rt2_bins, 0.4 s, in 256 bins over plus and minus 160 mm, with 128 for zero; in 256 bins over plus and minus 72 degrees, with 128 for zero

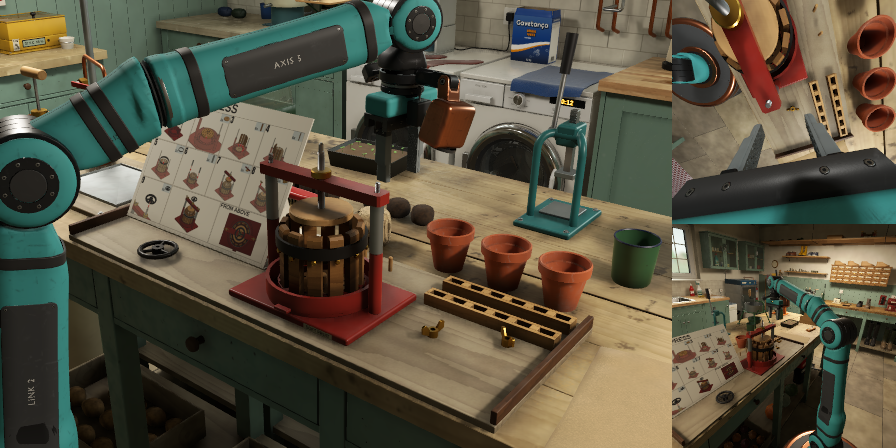R 643 -53 281, 0 1 -100, 97 24 0, 57. Camera 15 -969 660, 45 80 -39, 87 -49 0

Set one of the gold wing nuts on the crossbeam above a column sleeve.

0 144 94 48 128 127 118 124
